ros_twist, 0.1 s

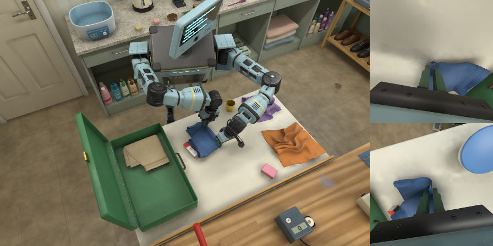R 410 92 22, 11 -23 -97, -39 89 -26, 10. L 544 155 22, -10 -33 -94, 43 -86 26, 10. Base. Camera 1254 -71 1240, -58 3 -81, 10 100 -3

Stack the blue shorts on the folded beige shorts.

right_twist: {linear: {x: 0.018, y: -0.044, z: 0.128}, angular: {x: 0.00, y: 0.00, z: 0.00}}
right_gripper: {position: 0.005}
left_twist: {linear: {x: 0.019, y: -0.044, z: 0.136}, angular: {x: 0.00, y: 0.00, z: 0.00}}
left_gripper: {position: 0.005}
cmd_vel: {linear: {x: 0.000, y: 0.000}, angular: {z: 0.00}}
